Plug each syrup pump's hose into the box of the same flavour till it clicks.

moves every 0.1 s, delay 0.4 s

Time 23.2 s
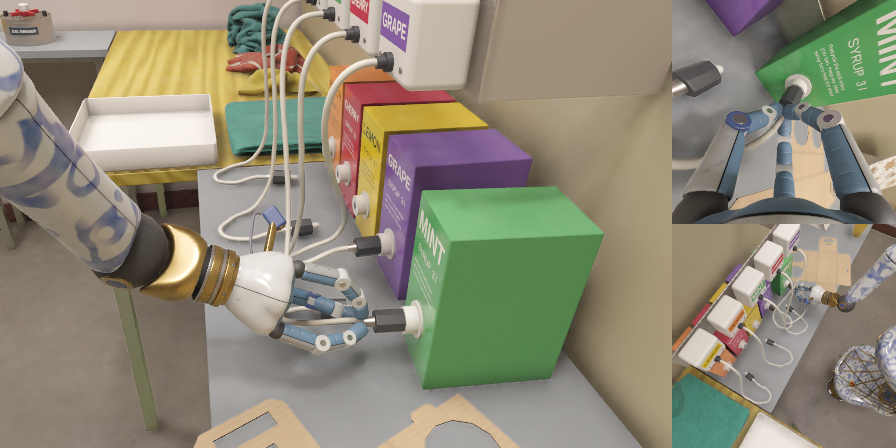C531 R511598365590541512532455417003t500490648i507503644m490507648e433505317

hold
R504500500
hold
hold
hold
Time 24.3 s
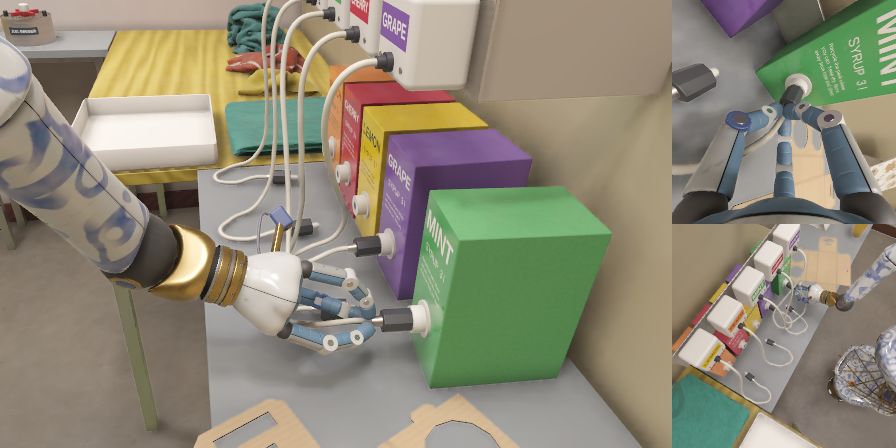C531 R513598365590541512532455417004t500490648i507503644m490507648e433505318

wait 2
Rt500508496i498500499m509494495
R500499500t500501498i503503501m503498497
Rt500493498i508506502m495502498
Rt500490499i510507503m493503499
R500500500t500490499m493504499
R500499500t500495500m495503500
R498495499500501501500m498501500
R495490499
R489484498500501502500
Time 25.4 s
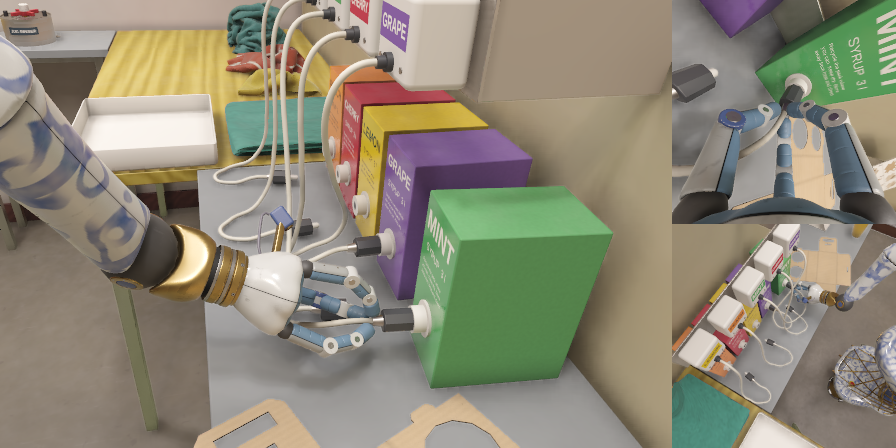C531 R513598366590541512532455417014t500485646i513507646m487508646e433505318

R483480497499501503500
R475482497499502504500
R468487498500502505500
R461493500500502505500
R457499504499503505500e487484508
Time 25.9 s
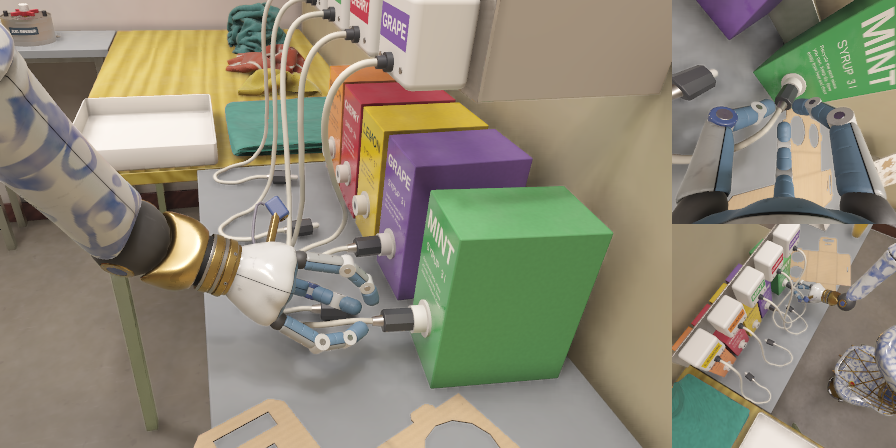C531 R510594365590543511531455416024t500480646i517510647m483510646e430500318

R459507513499503506500
R465513521499502506500
R471516525499502506500
R478515525499502505500
R485511519499502503500
